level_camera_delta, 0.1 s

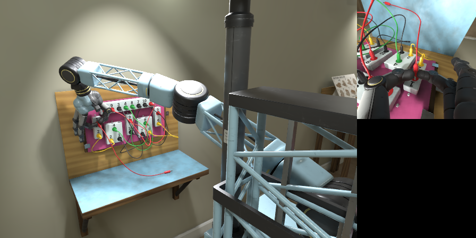R -370 335 1040, 10 91 40, -77 32 -55, 4, tips 0 -16 158, 30 94 176, 0 11 162, -30 94 177. Base. Camera 1342, 0 29 96, 100 1 0

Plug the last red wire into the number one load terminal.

R498501503500500500496t500512492i500500500m500481488r500500500 B500500500
